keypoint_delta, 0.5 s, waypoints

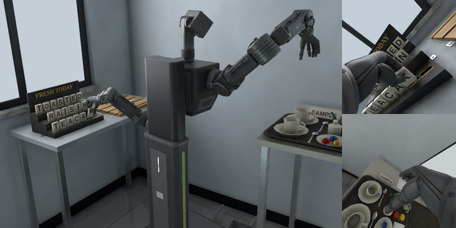R 602 293 1632, 0 100 0, 71 0 71, 81, tips 13 -10 103, 18 89 104, 3 90 105, -11 90 102, -24 88 86. L -490 644 2031, -45 87 18, 69 47 -54, 6, tips 13 -29 104, 19 -47 106, 6 -47 105, -8 -35 48, -18 -34 43. Base. Camera 713, -1 32 95, 100 3 0

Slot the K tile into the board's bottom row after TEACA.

R500500500 L491504505497497505505502498t502484494i499508497m499506497r500500500l500500500 B500500500
